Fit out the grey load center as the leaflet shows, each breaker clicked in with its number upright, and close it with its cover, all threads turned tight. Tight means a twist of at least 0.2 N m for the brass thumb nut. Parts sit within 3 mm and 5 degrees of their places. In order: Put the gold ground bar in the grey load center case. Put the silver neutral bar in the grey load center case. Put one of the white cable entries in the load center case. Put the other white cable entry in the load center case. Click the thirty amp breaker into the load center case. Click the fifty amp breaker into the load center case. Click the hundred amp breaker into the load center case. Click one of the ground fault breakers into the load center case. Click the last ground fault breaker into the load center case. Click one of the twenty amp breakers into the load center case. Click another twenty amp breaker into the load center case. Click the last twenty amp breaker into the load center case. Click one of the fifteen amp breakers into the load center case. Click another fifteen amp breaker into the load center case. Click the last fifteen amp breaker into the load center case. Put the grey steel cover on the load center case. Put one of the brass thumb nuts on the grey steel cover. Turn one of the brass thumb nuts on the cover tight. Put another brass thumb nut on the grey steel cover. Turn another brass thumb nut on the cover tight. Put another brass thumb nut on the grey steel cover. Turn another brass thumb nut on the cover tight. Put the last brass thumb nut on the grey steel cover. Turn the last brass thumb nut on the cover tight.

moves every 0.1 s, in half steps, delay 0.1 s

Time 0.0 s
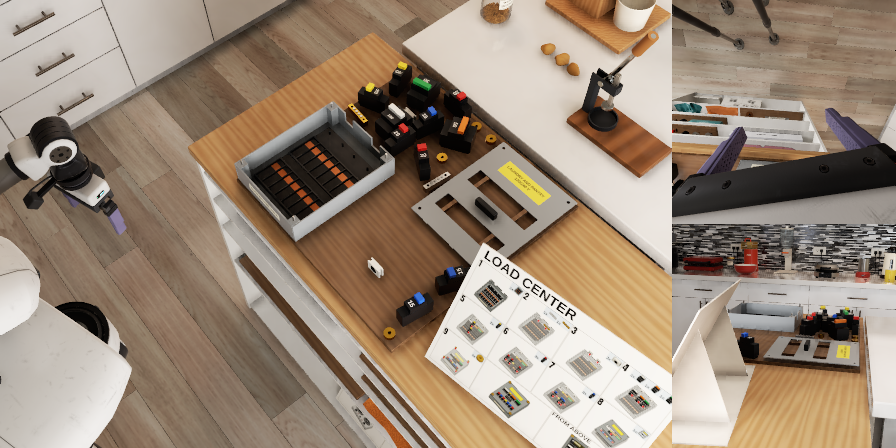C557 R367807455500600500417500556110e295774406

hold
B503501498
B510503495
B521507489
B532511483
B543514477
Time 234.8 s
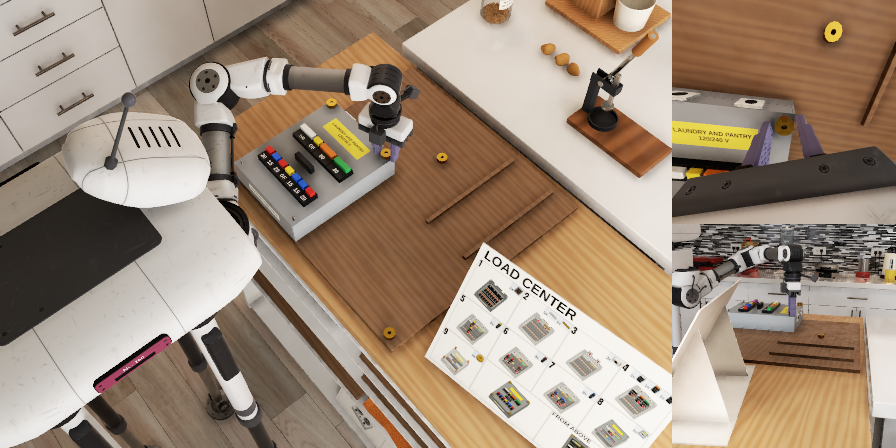C557 R508849519500600500590500456033e419800530

R500500500500376500500e498498500
R500500500500374498500e500504502
R500500500500382500467
R500500500500424500500e498494498
R500500500500470500500
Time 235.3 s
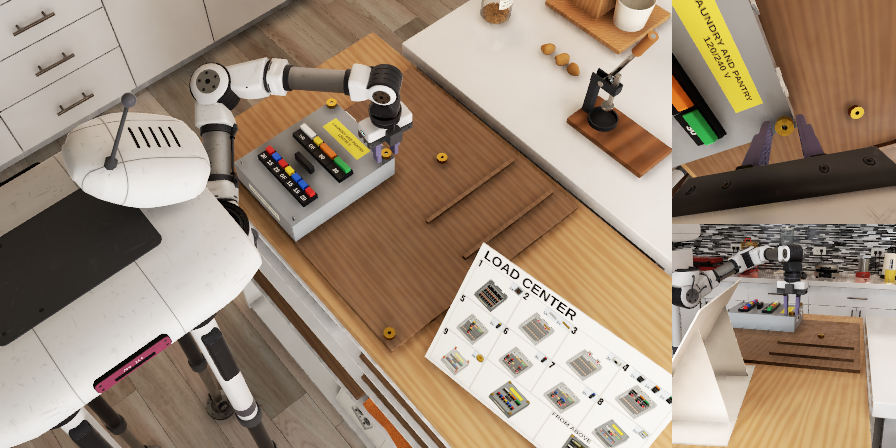C557 R508849519500600500581500558033e419800531

hold
hold
hold
hold
hold
R500500500500548500500
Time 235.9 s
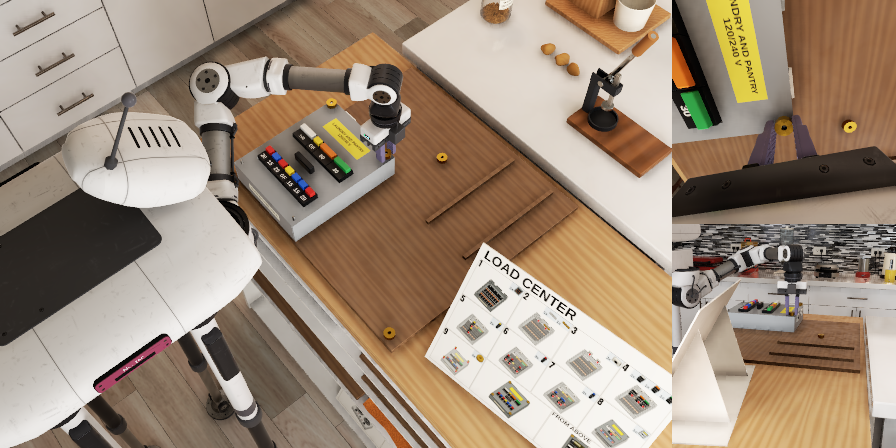C557 R508849519500600500573500569023e419800530

R500500500500596500500
R500500500500622502500
R500500500500624502500
R500500500500624500500
R500500500500624500500e504514504
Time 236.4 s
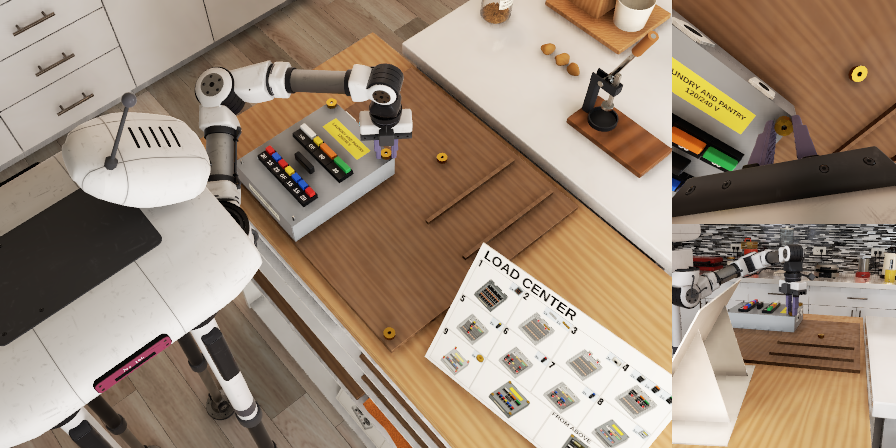C557 R508849519500600500599500490023e420807533

R498500500500624500500
R498500500500624500500e498496498
R498500500500624502500
R498500500502624502500e498488496
R498500500502626502500e500498500
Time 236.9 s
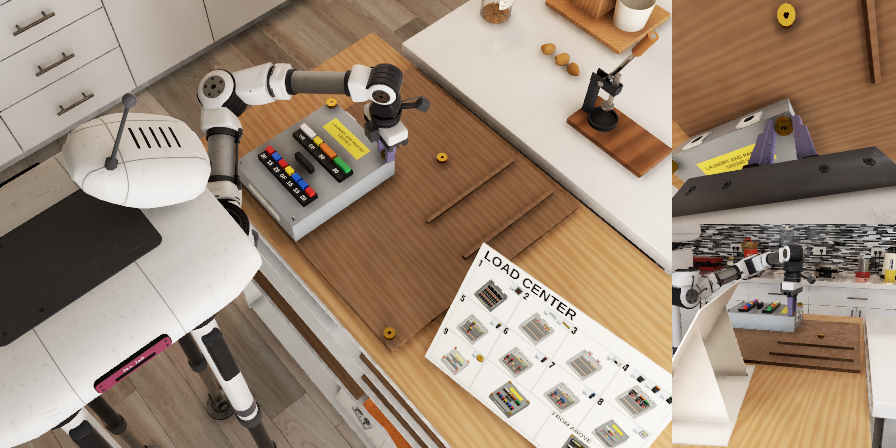C557 R508849519500600500537500407023e421809534

R498500500502624500500e498492498
R498500500500624502500e500498500
R498500500500624502500e502502500
R498500500500624502500e500500500
R498500500500624500500
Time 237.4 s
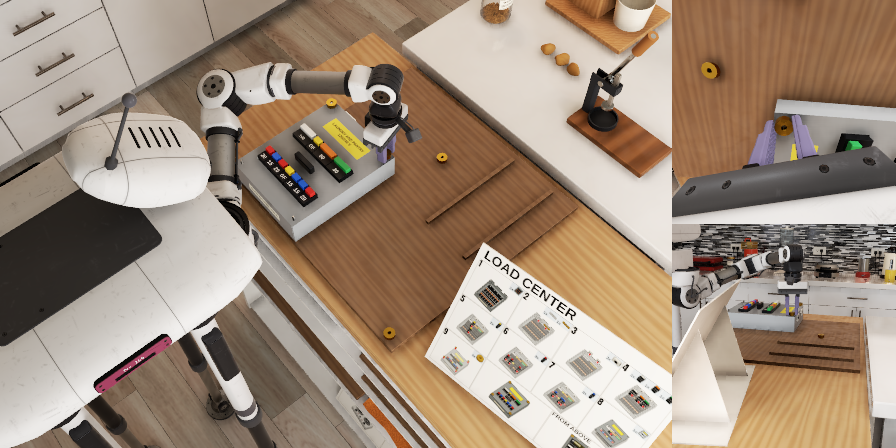C557 R508849519500600500435500424023e421809534

R498500500500624500500e498494498
R500500500502626502500
R500500500502624502500e498492498
R500500500500624502500e500498500
R498500500500624502500e498496500
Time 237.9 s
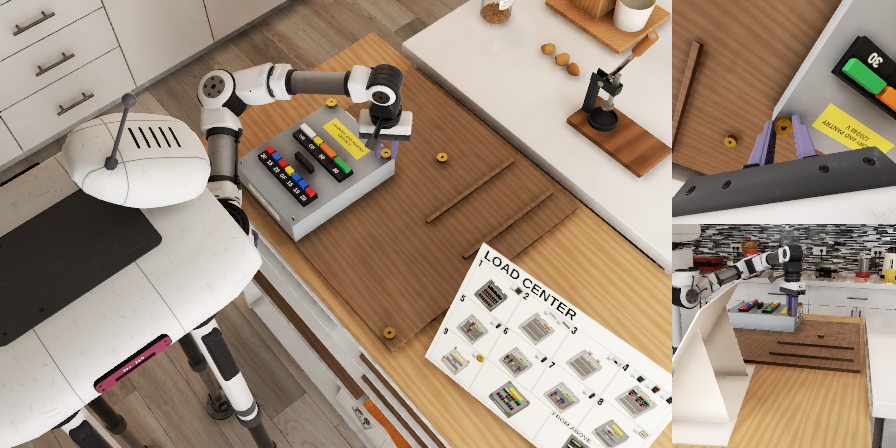C557 R508849519500600500403500523023e421809534

R498500500500624502500e500500500
R500500500500624502500
R500500500502616502510
R500500500500576500500
R500500500500532500500
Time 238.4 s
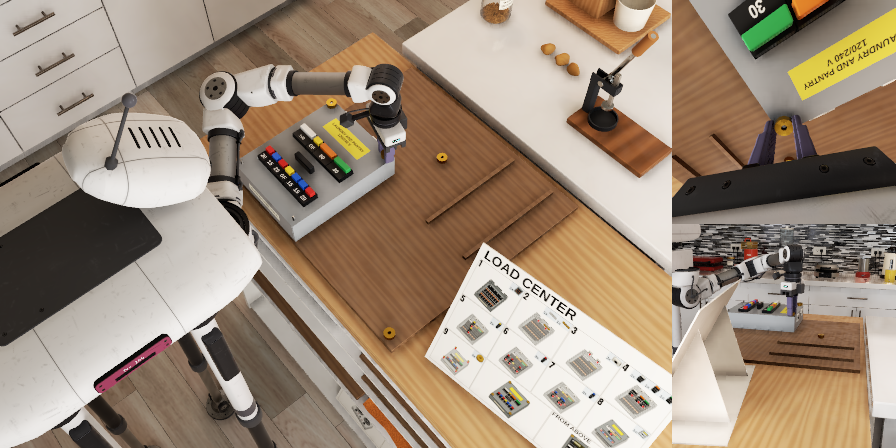C557 R508849519500600500471500596023e421812534

hold
hold
hold
R500498500500492500500
R500498500500452500500
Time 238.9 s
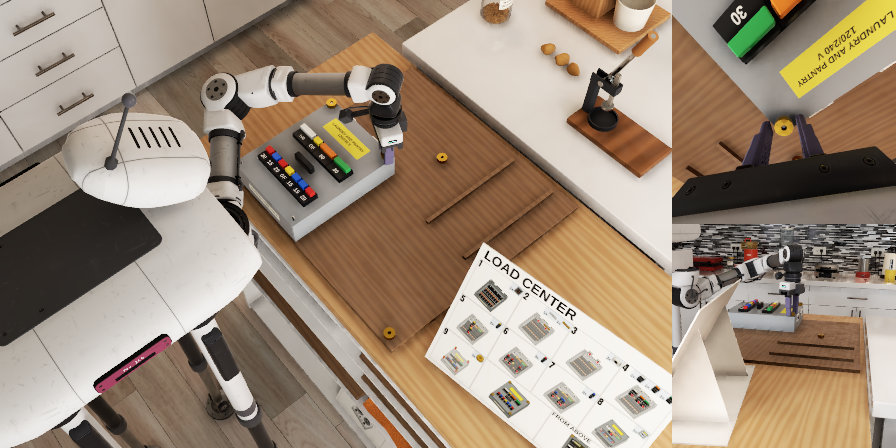C557 R508849519500600500477500597033e422813535

R500500500500408500500e489466491
R500500500500384500500
R498500500500380500500
R500500500500378498500
R500500500500378498500
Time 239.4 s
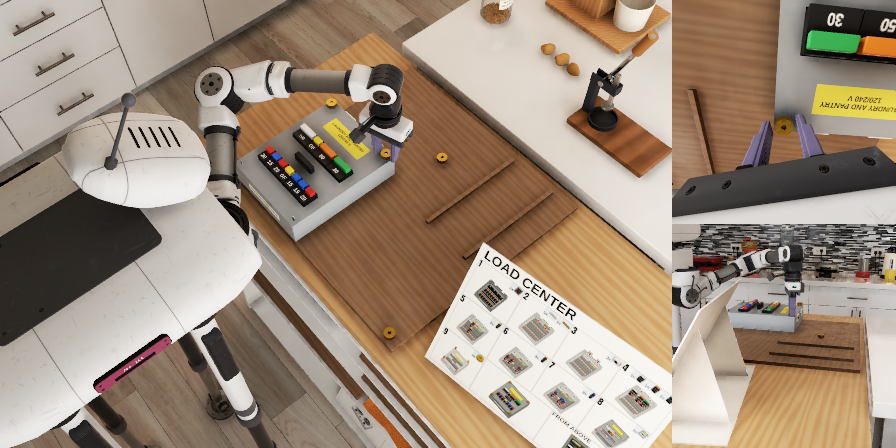C557 R508849519500600500412500547033e420806533

R500500500500378498500e495474490
R500500500498378500500e496486494
R500500500498378500500e500502500
R500500502500378500500e500498500
R500500500500378498500e500504502
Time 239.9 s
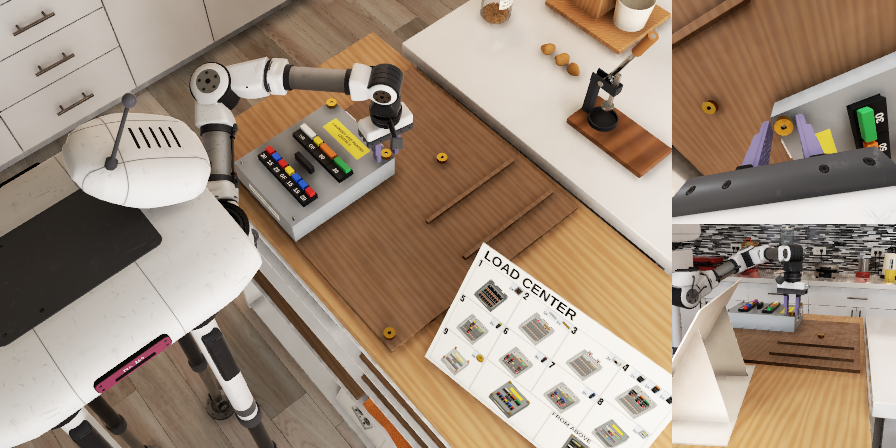C557 R508849519500600500411500454033e419800530

R500500500500378498500e498496498
R500500500500378500500e500506502
R500500500500378500500e500496498
R500500500500378500500e500504502
R500500500500378500500e498498500
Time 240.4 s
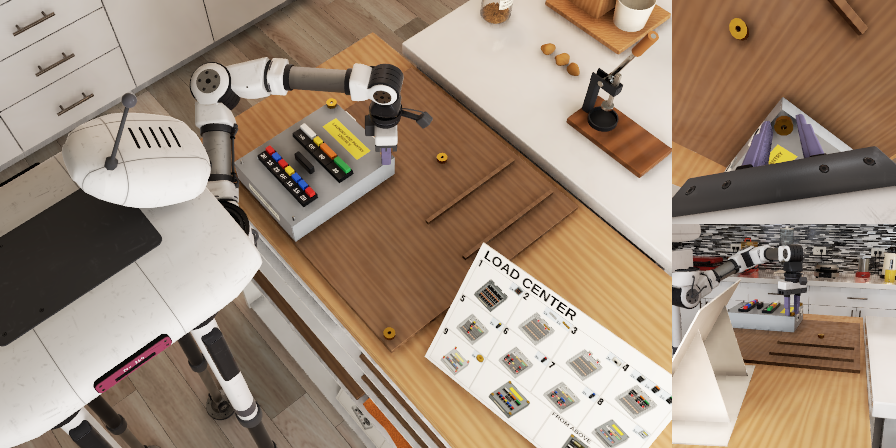C557 R508849519500600500498500400033e419800530

R500500500500378498500e502510504
R500500500500378498500
R500500500500378500500e498500500
R500498500500378500500e500494498
R500502500500380500500e502512506
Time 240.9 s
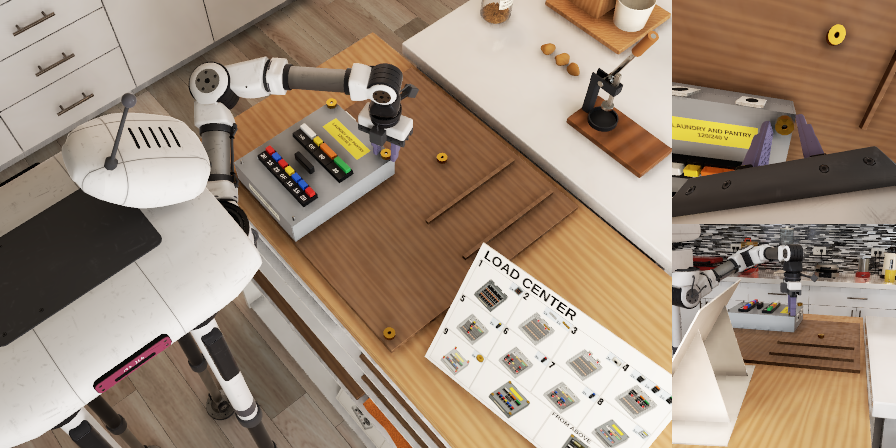C557 R508849519500600500592500460033e419800530

R500500500500386500467e498500500
R500500500500426500500
R500500500500470500500
R500500500
R500500500500508500500
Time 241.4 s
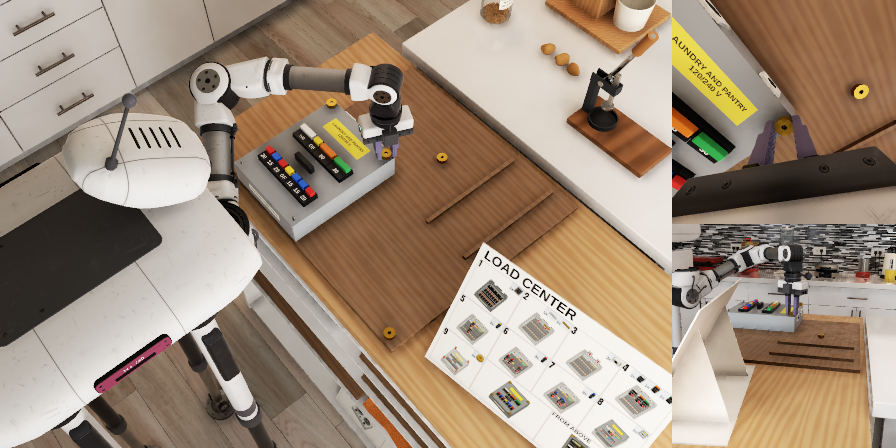C557 R508849519500600500597500523024e419800530

R500500500500548500500
R500500500500592500500
R500500500500618500500
R498500500500624500500
R498500500500624500500
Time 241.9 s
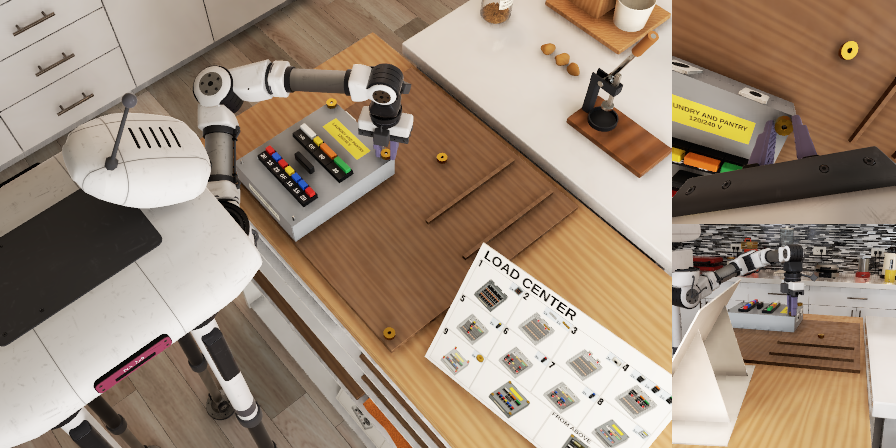C557 R508849519500600500592500461023e420805532

R498500500500624502500e506514504
R498500500500624502500
R498500500502622500500e500494498
R498500500502622500500e500498500
R498500500502624502500e498492498
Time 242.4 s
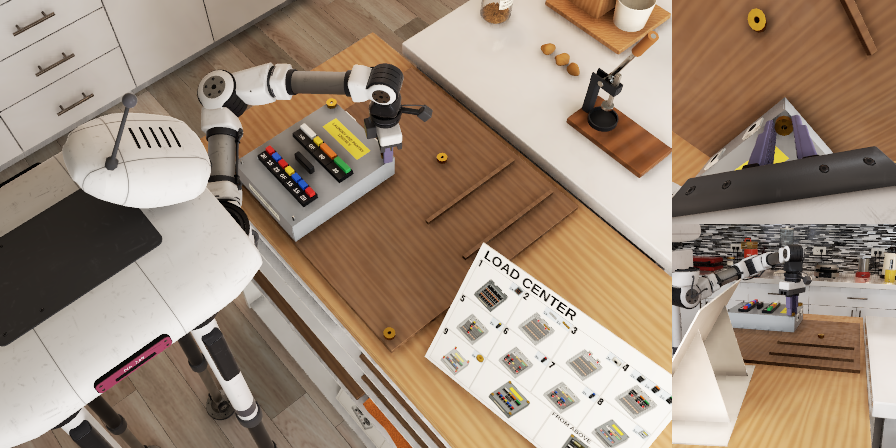C557 R508849519500600500519500402023e421810534

R498500500500624502500e502500500
R498500500500624502500e500500500
R498500500500624502500e498498500
R498500500500624502500
R498500500500622502500e498494498
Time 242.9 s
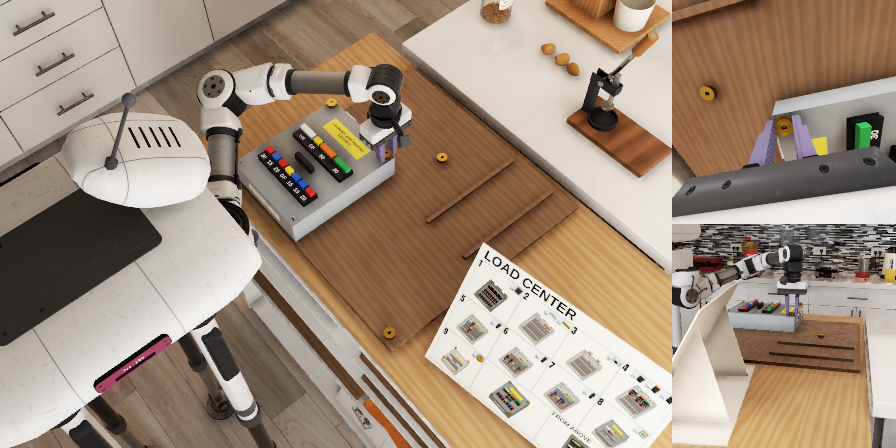C557 R508849519500600500416500446023e421809534

R498500500500624502500
R500500500502624502500e498490498
R500500500502624502500e500496500
R500500500500622502500e500492498
R500500500500624502500e500500500
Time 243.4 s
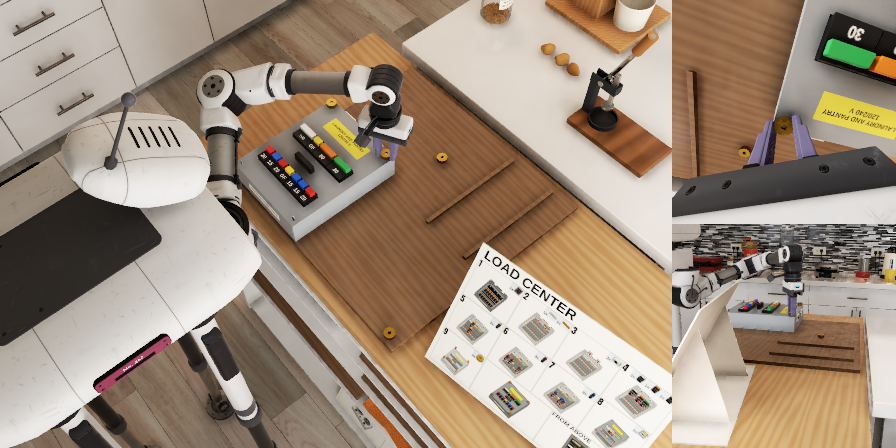C557 R508849519501600500408500540023e421809534

R500500500500624500500
R500500500500616500500
R500500500502576500500
R500500500500532500500
R498500500500508500500
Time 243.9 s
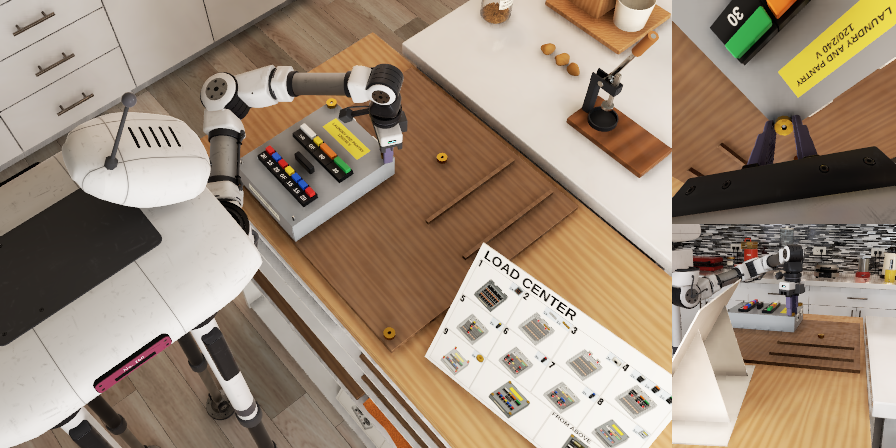C557 R508849519500600500481500598024e422813535

hold
hold
R500500500500500500512
hold
hold
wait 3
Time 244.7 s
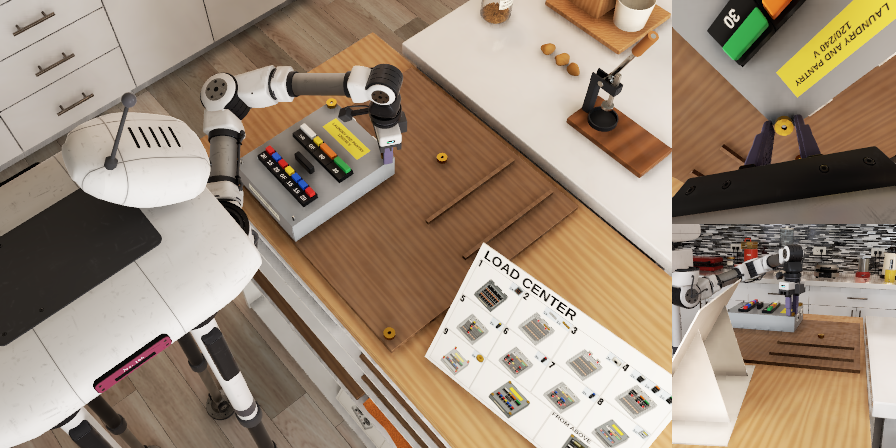C557 R508849519501600500482500598036e422813535

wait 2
R500486500
R500472500
R500456500
R500448500
R500452500
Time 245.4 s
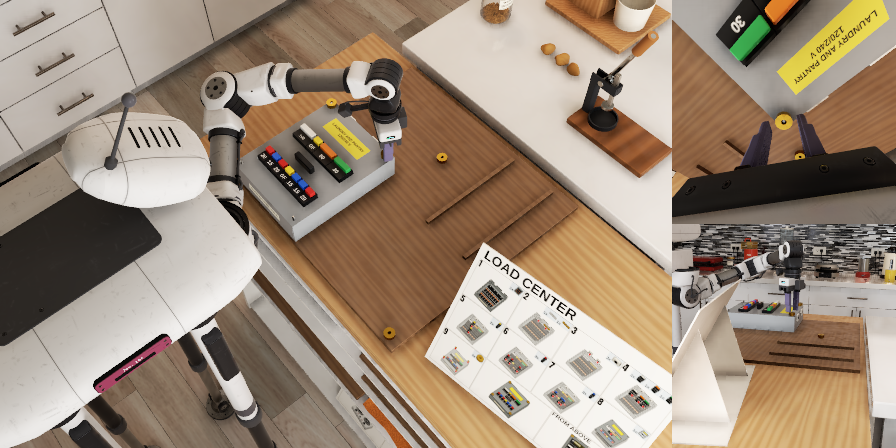C557 R508844519501600500482500598036e422811534

R500466498
R500482500
R500494500
hold
hold
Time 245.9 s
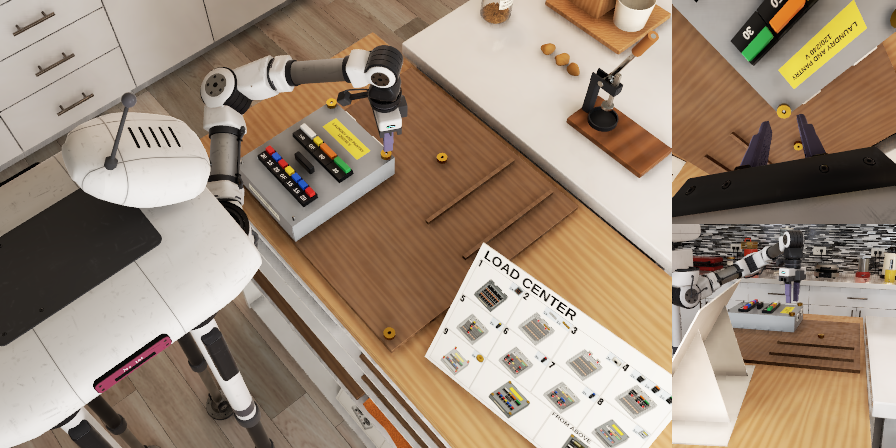C557 R508837519501600500482500598036e423807533

hold
B499501500
B493506499
B483515499
B472524498
B466530498
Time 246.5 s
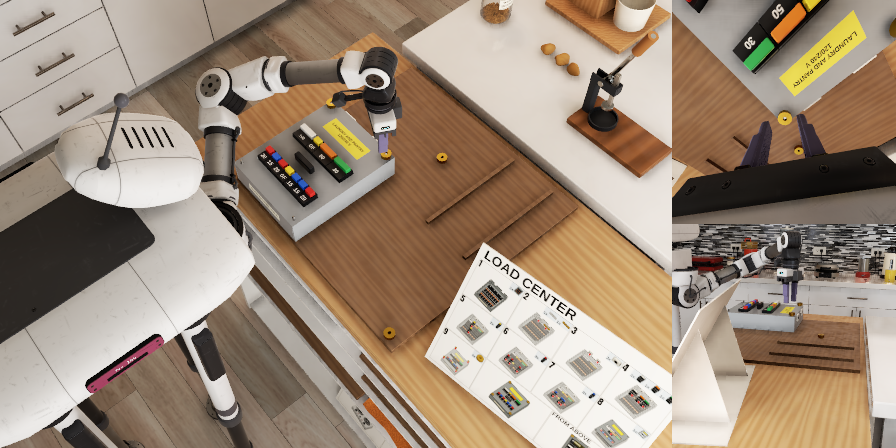C557 R503837519500600500483500598036e420807533

B467529497
R500500500 B474522498
B487511499
hold
hold
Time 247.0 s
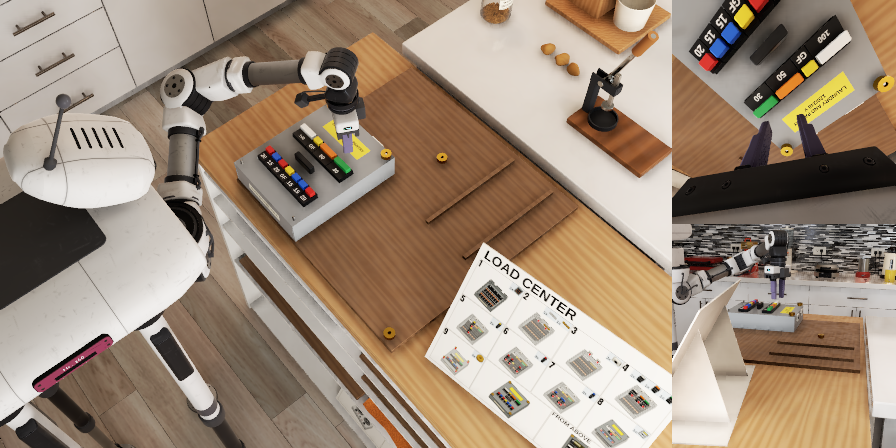C557 R486836518501600500483500599036e402807534

hold
hold
hold
hold
R514490501500486500500
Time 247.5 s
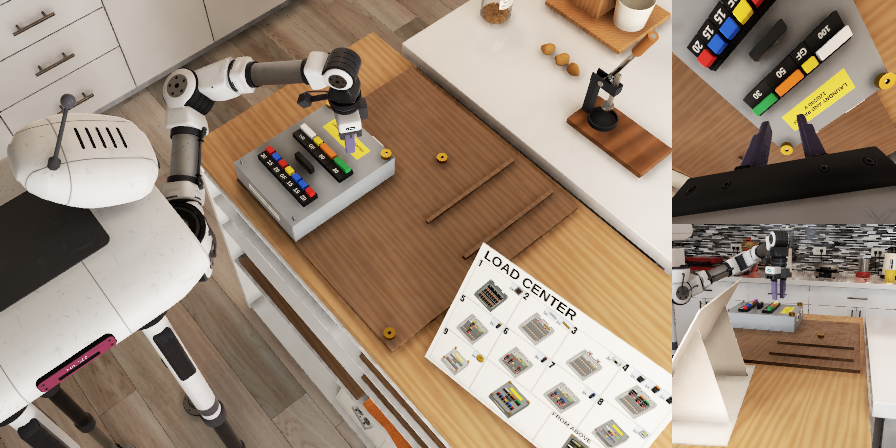C557 R487837519501600500483500599036e403807534

R530480504500468500500
R554480508500448500500
R573488510500434500503
R591496513500420500500
R601498514500412500500
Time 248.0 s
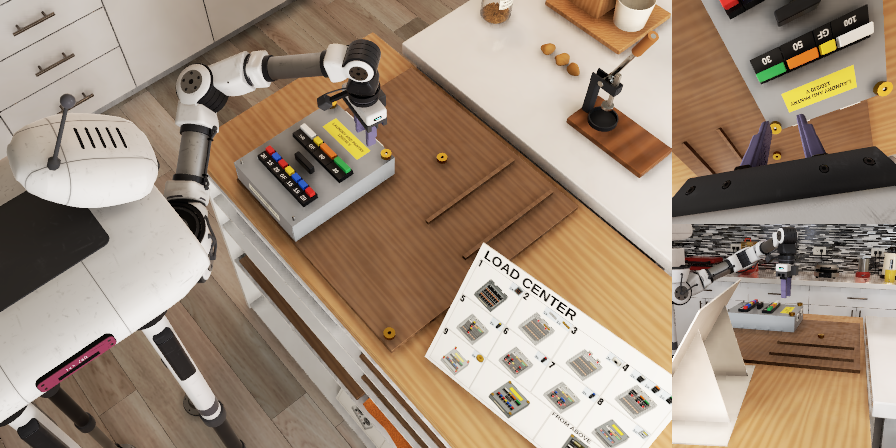C557 R499833520500600500447500585036e412802532

R607500516500406498500
R607504516502406498500
R605514516502406498500
R603526514500406500500
R593546513500406498500
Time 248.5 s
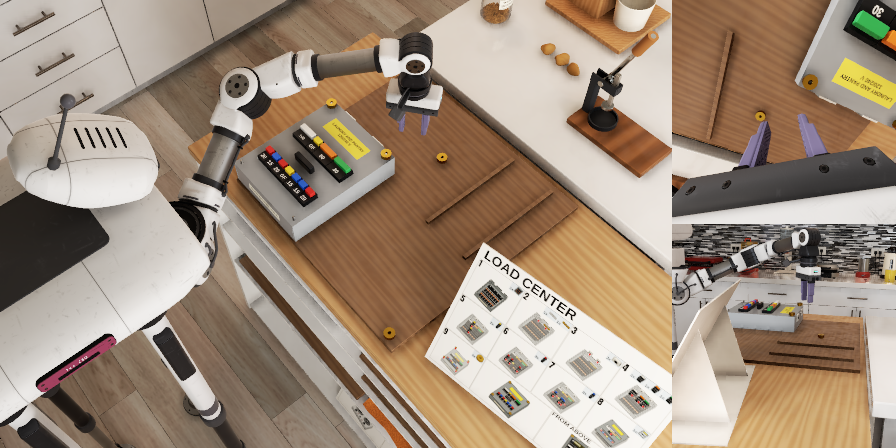C557 R526835524500600500402500519039e436798523

R579566510500408498500
R554574508502414498500
R532570504502424500500
R514556503500440498500
R506540500500456498500
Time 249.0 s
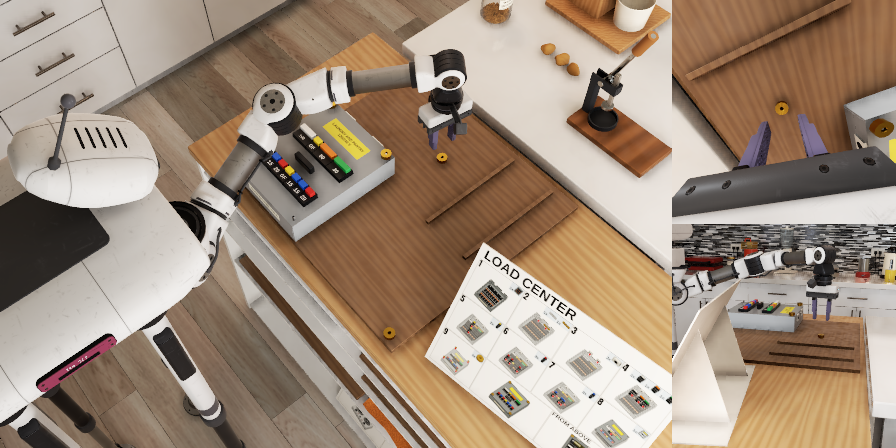C557 R541850527499600500415499447039e452804517

R500522502500476498500
R500508500500490500500
hold
hold
R500514500
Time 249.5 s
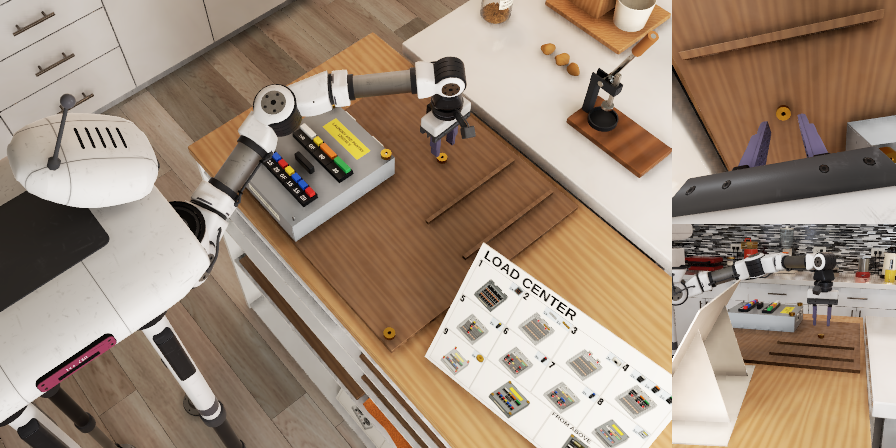C557 R541855527500600500425500434039e452806518

R502528502500502500500
R502544502
R502550500
R500544500
R500530500
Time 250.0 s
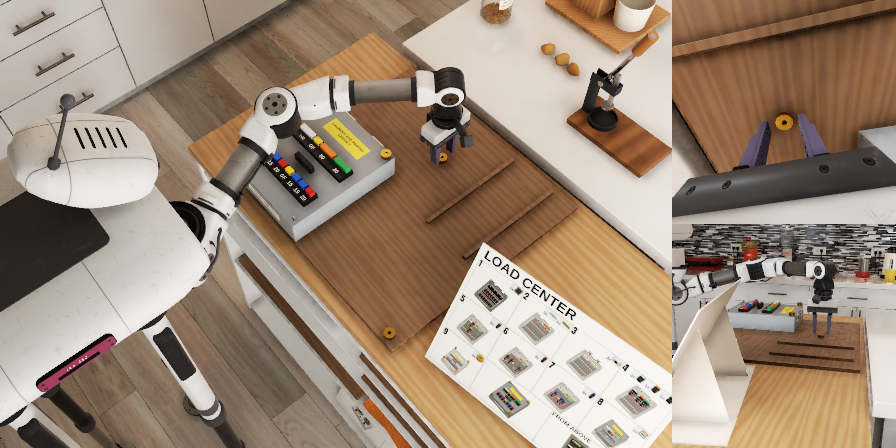C557 R541863527500600500424500435039e452810520

R500514500
hold
R500500500
hold
R500500500500500500461
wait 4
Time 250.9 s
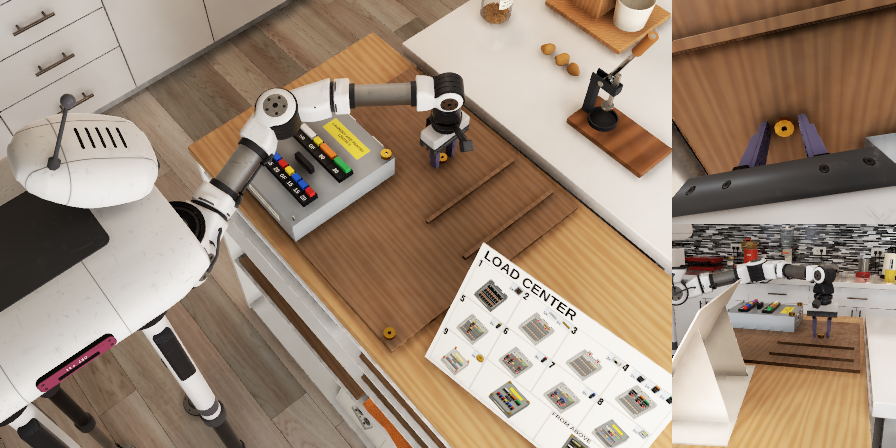C557 R541866527500600500424500435039e451811520

hold
hold
hold
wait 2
R498478498500484500500
R494452498500468500500
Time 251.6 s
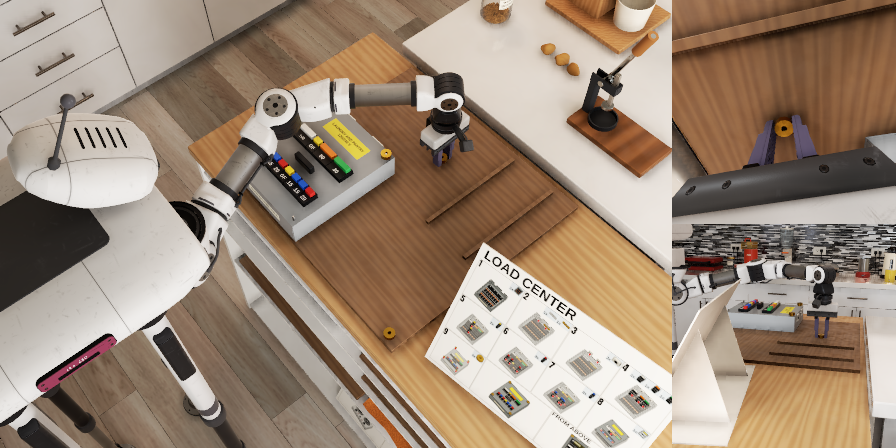C557 R541866527500600500424500435023e451811520

R485422491500448498500e487446491
R471410484500432500500e471436492
R444406468500416500500e446436504
R419416454500408500500e424452520
R398438444500404500500e405472533
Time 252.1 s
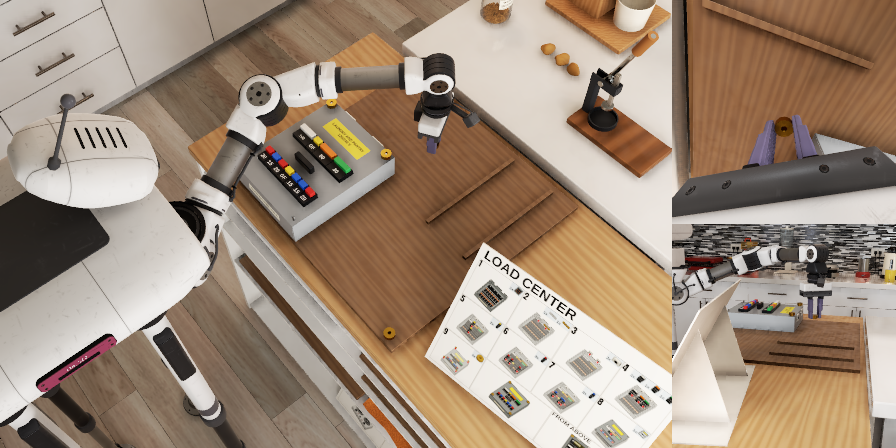C557 R533846522500600500471500404023e445799519

R386460439498404500500e403492539
R381482435498404502500e399500535
R379492433498404502500e404500527
R377498431498404502500e404506523
R377500433498404500500e404506517
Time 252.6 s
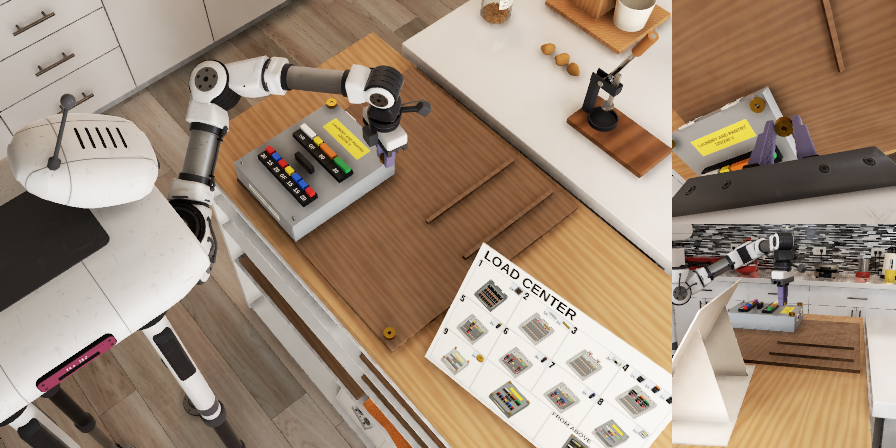C557 R507839507500600501545500411023e420795527

R377502433498404500500e409510513
R379500433498404500500e408498501
R379500431498404502500e410498497
R381500433498404502500e407488487
R394504440498410500500e421502490
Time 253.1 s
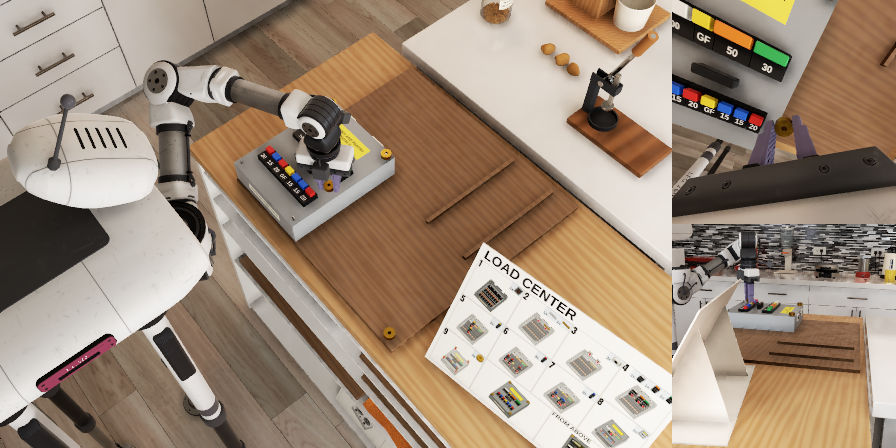C557 R476838490501600501597500475023e396795529

R411510451498420500500e429498485
R440516465496438500500
R463518479498456502500
R483514489498476502500
hold
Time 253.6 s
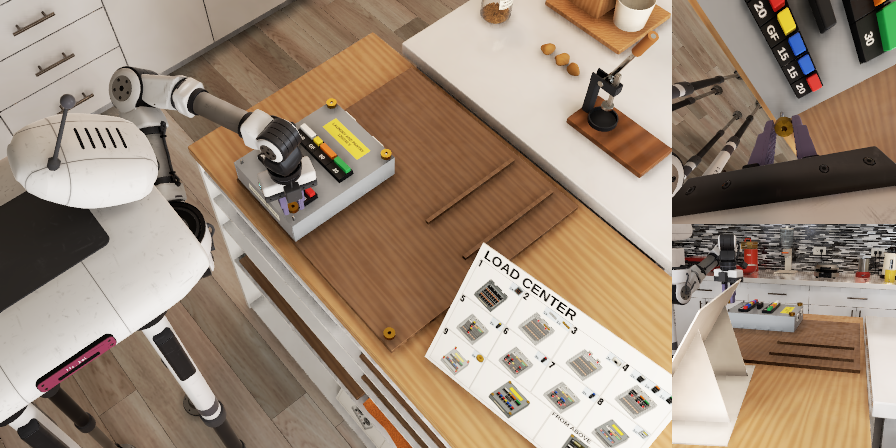C557 R456842479500600501592500539023e380793524

hold
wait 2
R500502500
R500506502500502498500
R500512502
R500516500500502500500
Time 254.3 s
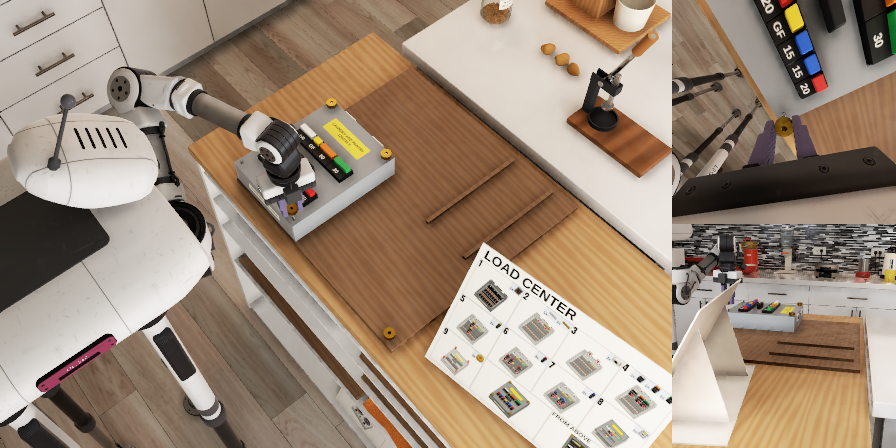C557 R456842479500600500592500540023e378793524

R500518500
R500518500
R500516500
R500516500
R500514500
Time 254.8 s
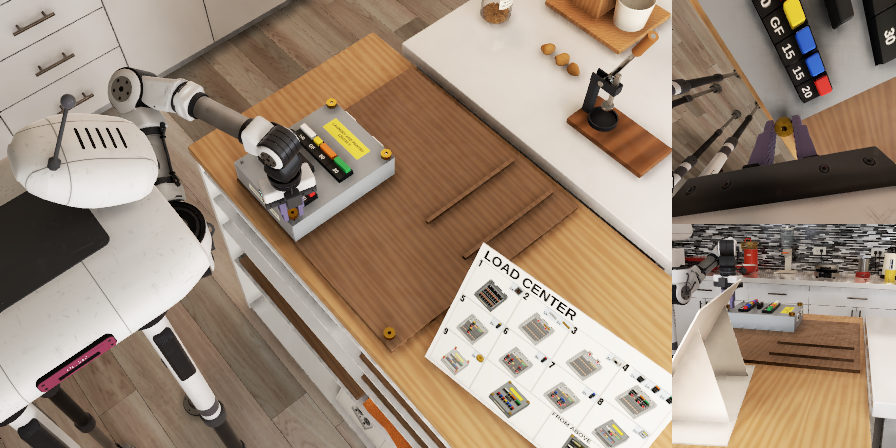C557 R456847479500600500592500539023e379794525

R500514500
R500508500
hold
hold
R500504500500548500500e516538523
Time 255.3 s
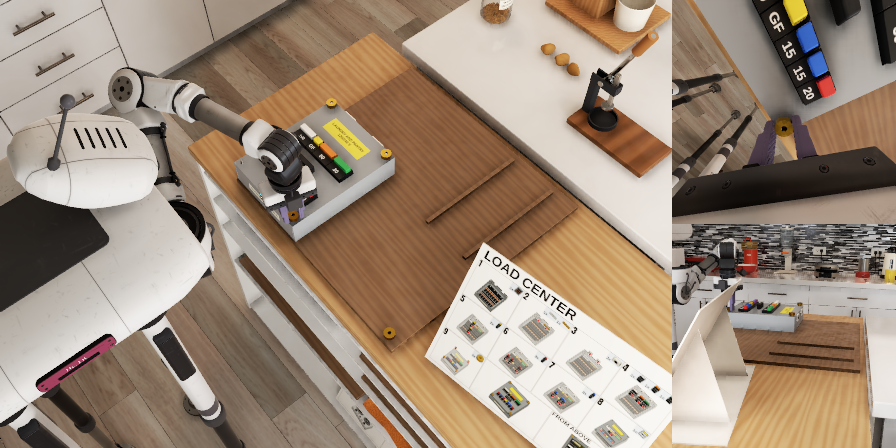C557 R456849479500600500592500539023e379795525

R500504500500598500500
R500504500500624500500
R500504500500626500500e534566531
R500504500500626500500e519536515
R500504500500626500500e506516506
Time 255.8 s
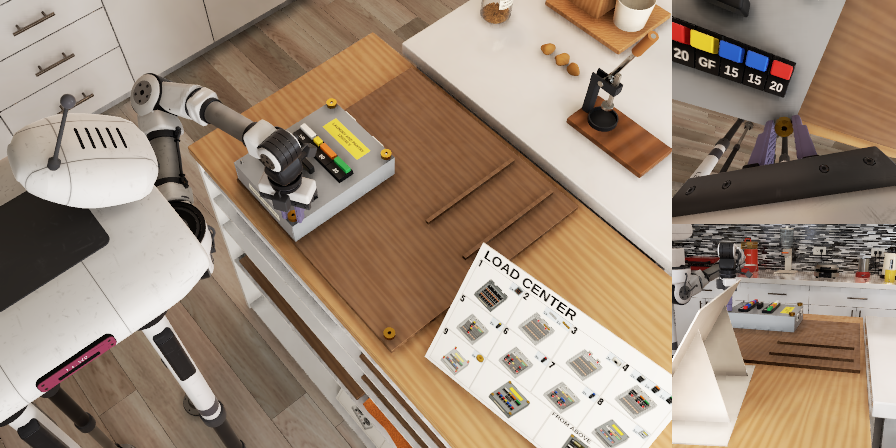C557 R456849479500600500594500465023e385808532

R500504500500628500500e502506502
R498504500500628500500e500506502
R498504500500626500500e498500500
R498504502502626500500e496496498
R498504502502628500500e496496498
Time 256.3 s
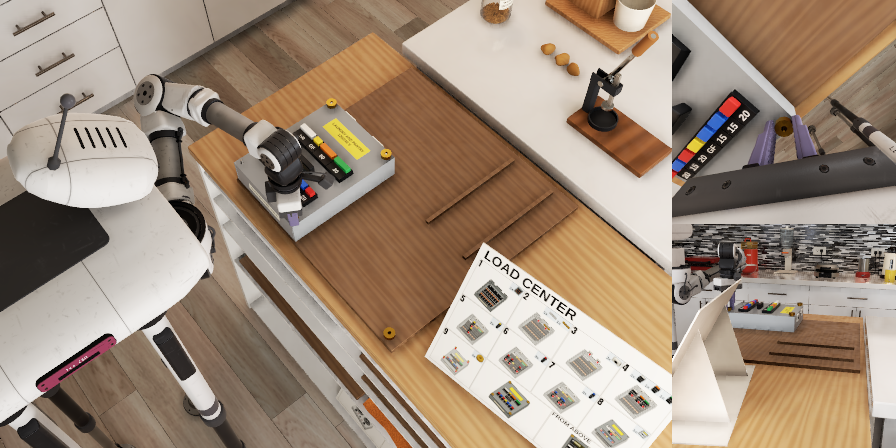C557 R456849478500600499501499400023e386810533

R498504502502628500500e498498498
R498504502500626502500e498498500
R498504502502626502500e502500500
R500504502502626500500e500500500
R500504502502628500500e500502500
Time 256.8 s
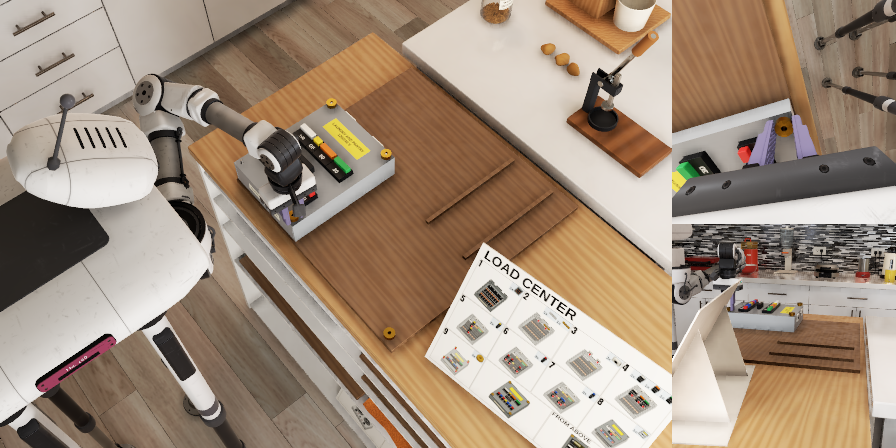C557 R456849478500600500411500454023e386809533

R500504502502626500500e498498500
R500504502502626500500e500504502
R500504502502626500500e500504502
R500504502502628500500e502506502
R500504502502628500500e500504502
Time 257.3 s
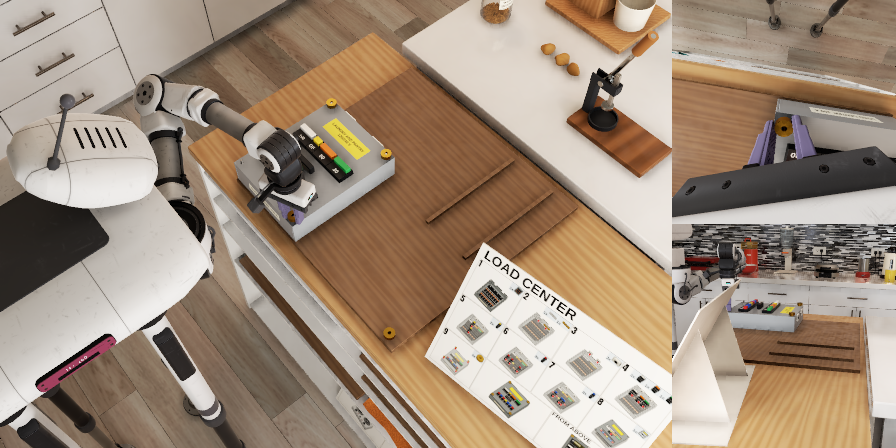C557 R456849478500600500413500549023e386809533

R500504502502628500500e500502500
R500504502502626500500e496500500
R500504502502618500510e510520507
R500504502502578500500
hold
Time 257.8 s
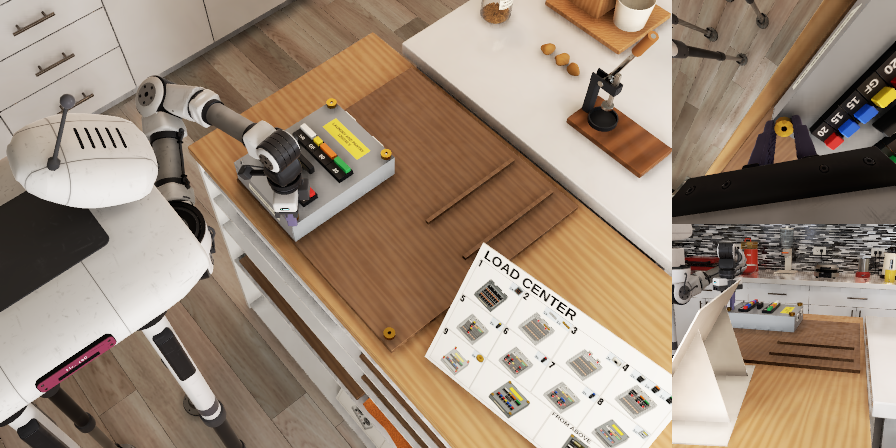C557 R456849479501600500511500599023e387811534

R500502500500506500500
R500498500500494500500
R500500500500452500500
R500500500500406500500e466434473
R500500500500382500500
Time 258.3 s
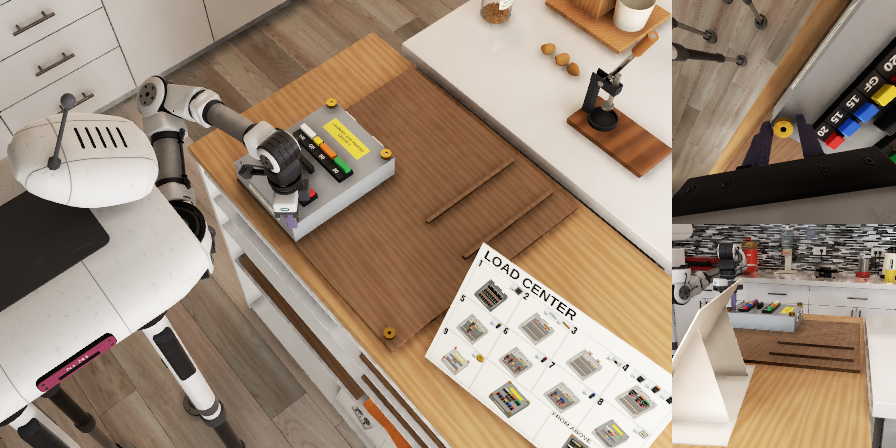C557 R456850479500600500496500600033e387812534

R500498500500378500500e466434467
R500500500498376500500e483468483
R500500502498376500500e492490493
R500500500498376500500e498498498
R500500500500376500500e500498498
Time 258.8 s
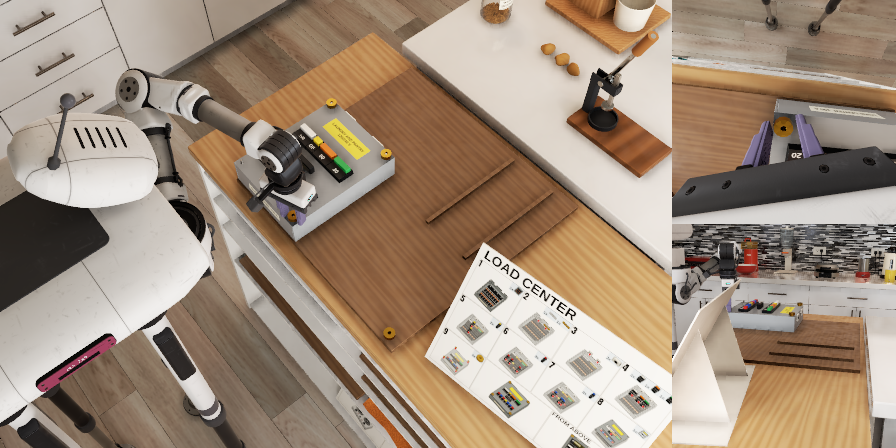C557 R456850479500600500410500544033e381799528

R500500500500376500500e500500500
R500500500500376500500e502502502
R500500500500376500500e502504502
R500500500500376500500e500504502
R500500500500376498500e498502500
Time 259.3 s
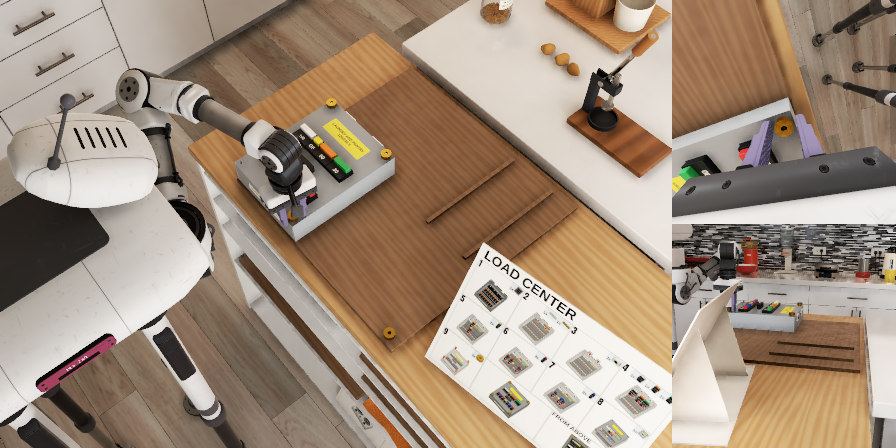C557 R456850479499600500420499440033e381799528

R500500500500376498500e498498498
R500500500500376500500e498498500
R500500500498376500500e498498498
R500500500500376500500e500500500
R500500500500376500500e500502500
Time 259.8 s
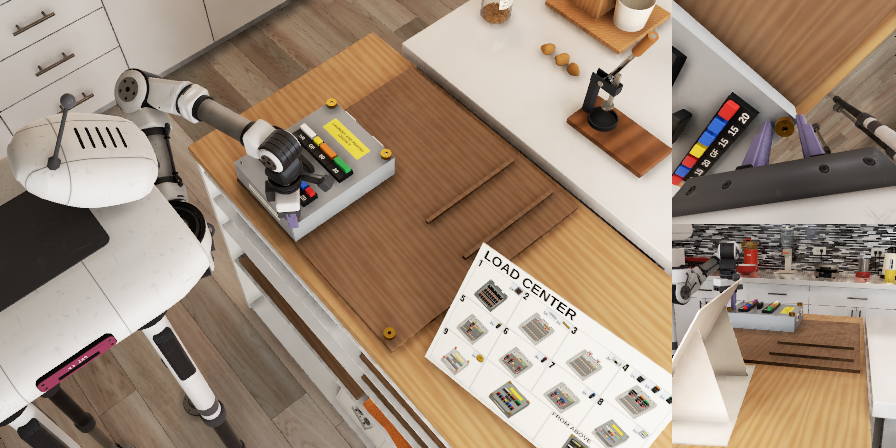C557 R456850479500600499516499401033e380798527

R500500500500376500500e502504502
R500500500500376500500e500502502
R500500500500376500500e500498500
R500500500500376500500e498496498
R500500500500376500500e498496498
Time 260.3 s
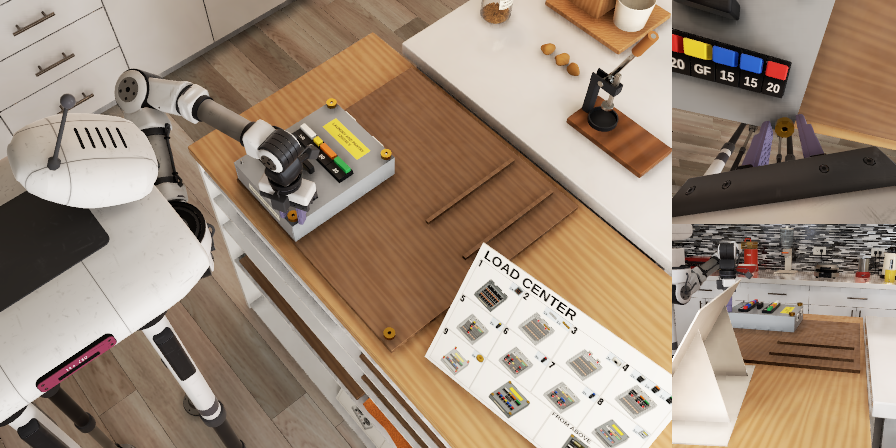C557 R456850479500600500595500468033e380799528

R500500500500384500467e500500500
R500500500500424500500e500500500
R500500500500468500500
hold
hold
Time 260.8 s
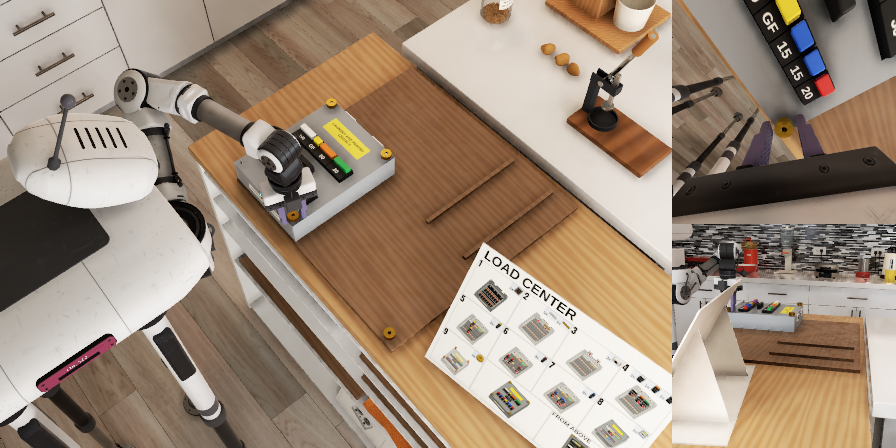C557 R456850479500600500594500534028e380798527

hold
R500500500500508500500
R500500500500548500500
R500500500500594500500e534566535
R500500500500620500500e536568533
